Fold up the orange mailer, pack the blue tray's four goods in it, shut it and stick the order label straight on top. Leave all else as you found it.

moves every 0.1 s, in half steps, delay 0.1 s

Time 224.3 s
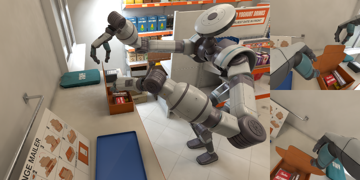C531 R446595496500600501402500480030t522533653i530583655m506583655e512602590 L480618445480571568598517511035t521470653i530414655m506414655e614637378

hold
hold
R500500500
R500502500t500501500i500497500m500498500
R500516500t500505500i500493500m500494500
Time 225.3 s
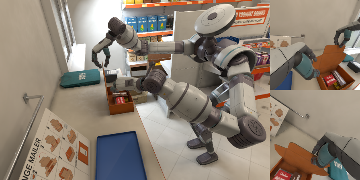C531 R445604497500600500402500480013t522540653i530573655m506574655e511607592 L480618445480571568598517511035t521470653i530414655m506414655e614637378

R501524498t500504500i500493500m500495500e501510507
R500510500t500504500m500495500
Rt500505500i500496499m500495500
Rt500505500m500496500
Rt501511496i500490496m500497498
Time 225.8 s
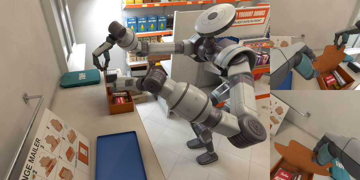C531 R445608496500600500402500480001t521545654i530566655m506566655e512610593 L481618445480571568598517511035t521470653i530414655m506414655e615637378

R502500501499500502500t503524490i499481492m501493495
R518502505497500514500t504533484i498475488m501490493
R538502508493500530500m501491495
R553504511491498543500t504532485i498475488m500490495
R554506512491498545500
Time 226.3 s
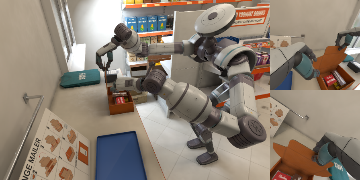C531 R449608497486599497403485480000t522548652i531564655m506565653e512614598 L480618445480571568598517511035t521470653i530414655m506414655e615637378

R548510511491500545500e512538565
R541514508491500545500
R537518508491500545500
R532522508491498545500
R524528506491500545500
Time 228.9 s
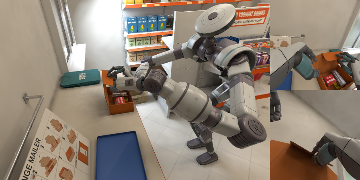C531 R455625498403508479492400499004t522545652i531570656m505570654e527655625 L481618445480571568598517511035t521470653i530414655m506414655e615637378

R514476503508502471500t500491500i499513497m500510499e490474506
R523462507510502458500t500490500i499516497m501514499e484456510
R527450523511502447500t500489501i499515498m501515500e481440515
R525442540513500444500t500493501i499505501m502512500e485434521
R521438556513500439500t500497501i500499502m501502501e491452518
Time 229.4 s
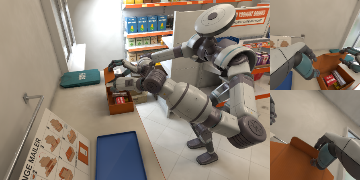C531 R460618502410541482460409492038t522531653i530589653m506589653e524647626 L480618445480571568598517511035t521470653i530414655m506414655e615637378

R518442565511498438500m500497501e494454517
R506462580499490441500t500501500m499495501e511464553
R490484594481480445500i500499500e536480597
R478504608466472449500e564502630
R473514614458470451500e582512639 L495500506
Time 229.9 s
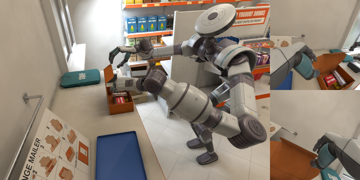C531 R463610521443578473422439486036t522530654i530587655m505586655e526637639 L481618445479571568598517511035t521470653i530414655m506414655e615637378

R471518613455470452500e588504631 L477500510505502496500
R468520607455470452500 L457502514511504492500
R456520581458472454500 L443504518514506489500
R442522547463476454500 L438504520515504488500
R430526500470478453500 L438502520515504488500
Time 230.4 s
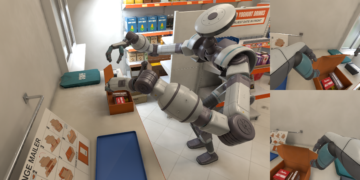C531 R457613544487575436407468481036t522530654i530586655m505586655e545638667 L472618449486566573599511509035t521470653i530414655m506414655e606639382

R421526466477480452500 L440502516514504489500e438496533
R416526448481482454500 L442504517514504491500
R421524448483484458500 L444502516514504491500
R449516465490490472500 L463502515508502493500
L486498506
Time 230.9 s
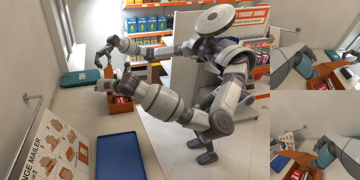C531 R439619535527559424405501468036t522530654i530586655m505586655e532641648 L458618453495557582600500506035t521470653i530414655m506414655e590639391

R500498500
hold
hold
hold
hold
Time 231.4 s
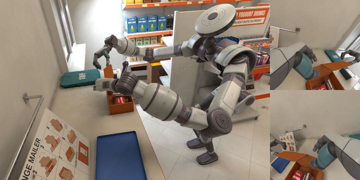C531 R438619534528558424405503468036t522530654i530586655m505586655e530641644 L457618454495558582600500506035t521470653i530414655m506414655e588638393

hold
hold
R502498501
hold
hold
hold
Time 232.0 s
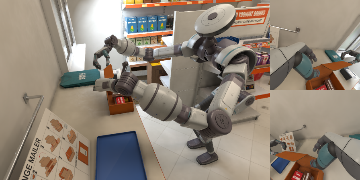C531 R438619534528558424405503468036t522530654i530586655m505586655e530641645 L457618454495558582600500506035t521470653i530414655m506414655e588638392

R500514500t500502500i500499500m500498500 L498514499t500498500i500502500m500502500
R500530500497502501500t500505500i500495500m500495500 L496530498500498500500t500495500i500505500m500505500
R498540499t500505500m500495500 L496542498t500495500i500506500m500505500
R497538501496502503500t500505500i500495500m500495500 L496540500502496501500t500495500i500506500m500505500
R500536500498502504500t500505500i500495500m500495500 L496540500t500496500i500506500m500505500
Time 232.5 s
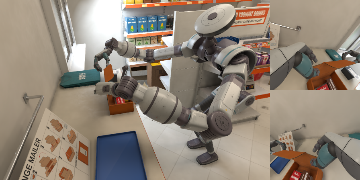C531 R438624534527557423405502469027t522534654i530582655m505581655e531644645 L457624454494558581600500507026t521465653i530419655m506418655e589641393

R500534500t500505500i500495500m500495500 L496538498500496500500t500496500i500506500m500505500
R500522500t499505500i500495500m500494500e508506506 L498522499500498500500t500496500i500506500m500505500
R498508499t499505500i500495500m500494500e503498504 Lt500496500i500506500m500505500
Rt500505500i500495500m500494500 L500500500t500496500i500506500m500505500
Rt500506500i500495500m500494500 Lt500496500i500506500m500506500
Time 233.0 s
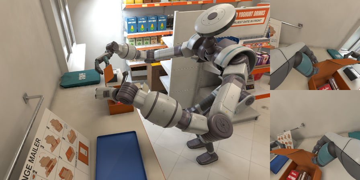C531 R438630534525557422405500469011t521542654i530574655m505572655e534647647 L456630454492557582600500509011t522459653i530429655m506426655e591645393

Rt500505500i500494500m500494500 L500500500t500496500i500506500m500506500
Rt500506500i500494500m500495500 Lt500495500i500502499m500506500
Rt500501500m500499500 Lt500495500
R502500501500504500500t501506497i500497498m501498498 L502500501500496500500t500497499i500505498m500501499
R511502501500520500500t501512495i500495497m501496497 L510500503500482500500t501493497i499510497m500501498
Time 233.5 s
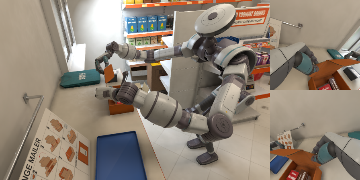C531 R438630534525557422405500470001t521546654i530567655m505567655e533647647 L456630453492557582600500510001t522454654i530432655m506434655e591645393

R521500502500536500500t501515494i499493496m501495497 L521500506500464500500t501488495i499512496m500504497
R532498503500546500500t501514496m500495498 L530500511500454500500t501487495
R536500500500550500500 L533500515500450500500
R533500497500550500500t502513496i500494498 L529500517500450500500e536494478
R531500491500546500500m501493497 L527500523500452500500t502488496i500509497e518502491
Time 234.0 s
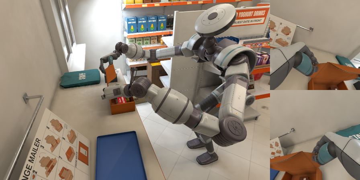C531 R443630535497557418400500504000t521549653i529567654m506568655e540647657 L460630455465557574590500543000t521453652i530436654m505433654e601644386

R531500484500542500500 L524500528500458500500m501505498e501510503
R531500480500540500500 L521500533500462500500e486518513
R529502474500536500500 L517500538500464500500e473520522
R526500471500532500500 L512500538500466500500e463520528
R524500470501530498500 L509500539501468498500e457518532
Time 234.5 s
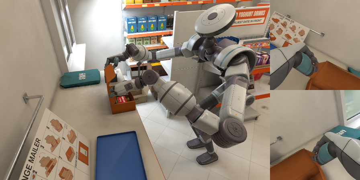C531 R448630532468557424408500539000t522549653i529570655m506566654e540651655 L465630459441557557569500572000t521453652i530434655m506434654e603646386

R524502467501530498500 L508502538501470498500e453516534
R520502465501528498500 L502502539500472500500
R517502462501524498500 L500502540500474500500i499513495m500501499
R511502461501520498500 L495502540498478499500
R509504460501516498500 L493504539498484499500
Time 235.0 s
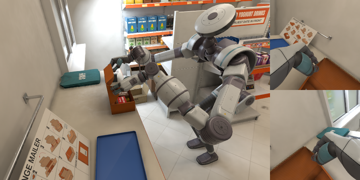C531 R452629527449557435421500562001t524548653i529572655m506567655e534655642 L466629465428557540548499588000t524455653i530431656m506437652e592650394

R512508463500510500500 L496506538499488502500
R519510467498506504500 L503510538500494504500
R531518475495500509500e506518496 L517516536498500508500e501516507
R538524483495494513500 L527524530496504512500e522520493
R541532490495490518500 L534532526494508520500e539530486
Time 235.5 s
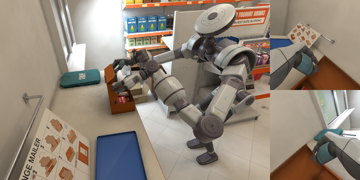C531 R456630524438553442430496571005t526548653i529576656m506570656e531657633 L469630470420553529536503593003t526455653i530427657m506434653e586653400

R539536489494490524500 L532536525494508524500e548540486
R537542490493492526500 L528542524495508527500e551544488
R534546491493492526500 L526546520493508526500
R530550493495490522500 L524550519493508523500
R527552491497490519500 L520552517494508520500
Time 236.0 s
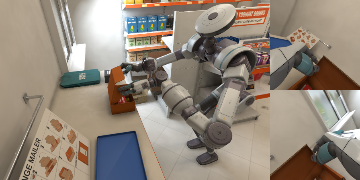C531 R465636526427533440433483572005t525548653i530577656m506571656e540666641 L478635472410534527534517593003t525455653i531427657m506435653e598662397

R522554491497492514500e538528526 L517554515496508516500e546532494
R521556490498492513500e534524522 L512558515495508513500e540526496
R516556490498492513500e535524520 L509558514496506512500e537526499
R513554493498494513500e532526516 L510556512496506512500e533526501
R513552493500494513500i500482495m500493497e531524514 L510554512495506513500e532526503
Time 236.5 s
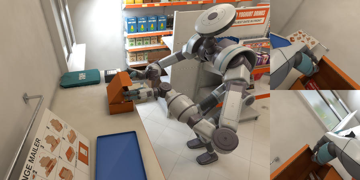C531 R471645527424519438435474572005t524547653i530577657m506570656e550674648 L484645473405519526531525592003t524455653i531426657m506435653e609671396

R509552491501494512500e528522512 L505552512494506512500e527524505
R503538490501494507500e517512506 L499540511
hold
R497510489
hold
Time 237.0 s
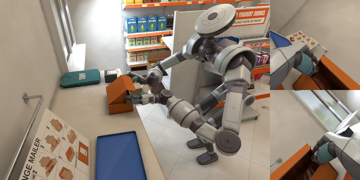C531 R473652528423511438438470572005t524547653i531578657m506568655e556679650 L486652473404511527529530591004t523455653i531426657m506436653e615676397

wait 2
Rt500507498i499490498m500498499 Lt500493498i499510497m500501500
Rt500501500i500499500m500499500 Lt500499500i500501500m500500501
Rt500499500i500501500m500501500 Lt500501500i500499500m500499500
hold
Rt499499500i500499499m500502500 Lt499501499i500501499m500498499
